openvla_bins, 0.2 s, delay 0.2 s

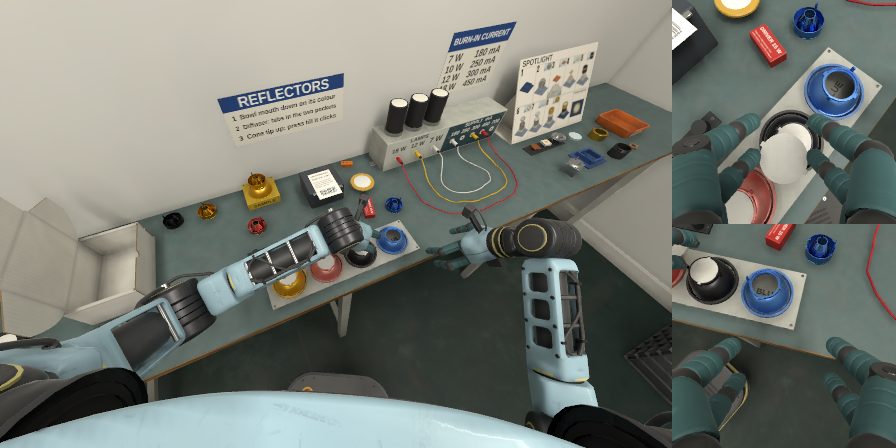R 275 56 616, -32 14 94, 79 -50 35, 74, tips 19 -45 131, 19 45 131, -19 45 131, -19 -45 131. L 60 30 661, 24 8 97, 90 36 -25, 41, tips 19 28 131, 19 -28 131, -19 -29 131, -19 29 131. Base. Camera 1456, 0 -58 -82

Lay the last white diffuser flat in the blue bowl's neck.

128 128 128 128 128 128 169 128 128 128 128 128 128 128 128 128 128 128 128 147 126 142 128 133 134 93 128 128 128 128 128 128 128 128 128 128 128 128 128 128 128
